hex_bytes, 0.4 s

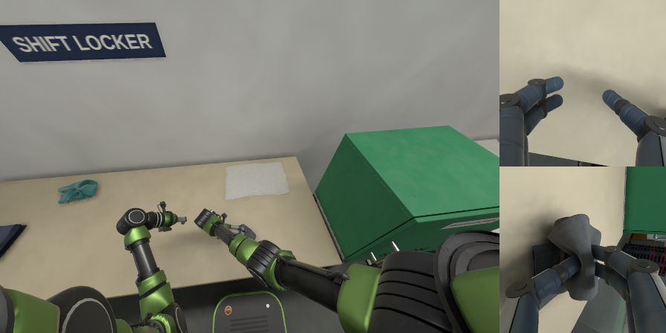R -38 881 316, 87 50 -1, 50 -87 0, 7, tips 0 -10 142, 12 14 146, -12 14 147. L -353 779 326, -3 97 26, 95 -5 30, 45, tips 0 32 146, 12 -30 147, -12 -31 147. Base. Head -5 48. Camera 1731, 0 74 67, 100 0 0

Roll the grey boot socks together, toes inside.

7FD7ED7DE879807807C5F8006D685880090084280090E83E800800800800800800A3F800800800800800800800800800800800800800800
